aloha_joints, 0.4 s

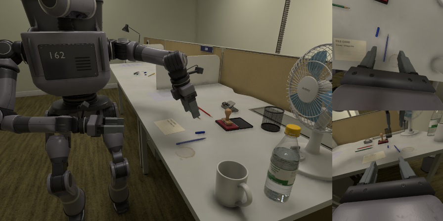R joints 33 10 -63 87 -84 23 -64, 400 167 79, 15 98 -11, 99 -15 0, 60. L joints 74 52 -68 84 -120 108 114, 499 431 141, 0 37 -93, 100 -1 0, 60. Torso joints 302. Camera 1138 94 436, -87 31 -38, 34 94 -1
[1.293, 0.915, -1.181, 1.469, -2.103, 1.891, 1.990, 0.63, 0.570, 0.167, -1.098, 1.515, -1.457, 0.410, -1.115, 0.64, 0.302]

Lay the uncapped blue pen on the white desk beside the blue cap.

done
